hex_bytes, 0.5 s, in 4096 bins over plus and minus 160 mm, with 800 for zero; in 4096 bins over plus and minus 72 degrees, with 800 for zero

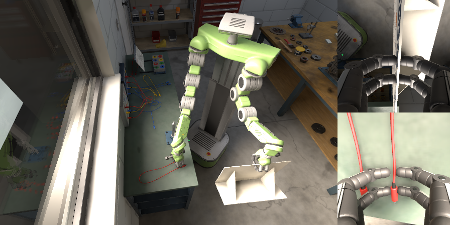R 51 1252 555, 0 100 0, -43 0 90, 8, tips 18 -12 130, 18 11 130, -18 13 130, -18 -13 130. L 544 1103 464, 0 100 -1, 10 -1 -100, 0, tips 18 13 129, 18 -2 128, -18 -2 128, -18 13 129. Base. Camera 1250, -1 78 63, 100 1 0

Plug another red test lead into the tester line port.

800800800800800800FEC80084B7FF8007A880080081D80A8007E280A800800800800800800FFF800800800800800800800800800800800800800800800
